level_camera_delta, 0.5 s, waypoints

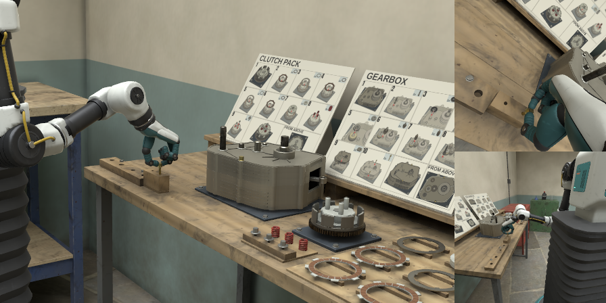R -159 470 1764, 0 100 -1, 82 1 57, 0, tips 18 35 106, 19 56 108, 7 44 72, -10 40 64, -21 39 57. Base. Camera 534, 1 23 97, 100 -3 0

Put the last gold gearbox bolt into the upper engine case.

R507436497500479499499t500507497i501492496m500500494r500500495l501500497 B500500500
